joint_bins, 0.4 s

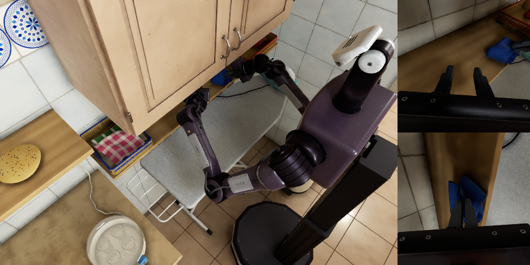R joints 11 3 2 110 -35 -72 117, 611 -182 1176, 72 12 -68, -67 -11 -73, 3. L joints 32 20 -19 97 -57 -33 -131, 631 29 1221, 60 -62 -50, -72 -70 0, 35. Torso joints 944. Base. Camera -4 674 2140, 41 -42 -81, -73 -68 -2

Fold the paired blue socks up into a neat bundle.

135 109 142 125 109 106 121 0 128 128 128 128 128 128 128 82 128 128 128 128
